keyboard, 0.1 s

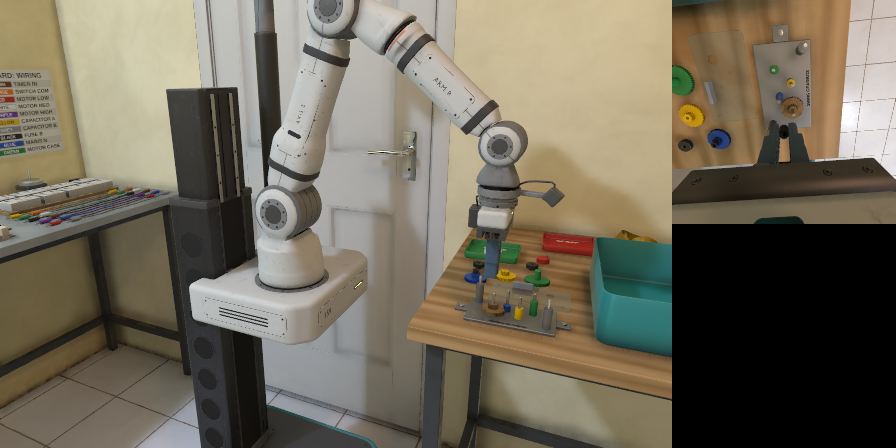R 273 331 783, 0 100 1, -44 0 -90, 11. Base. Camera 1236, -1 29 96, 100 2 0

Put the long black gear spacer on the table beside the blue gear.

> a2 w21 x11
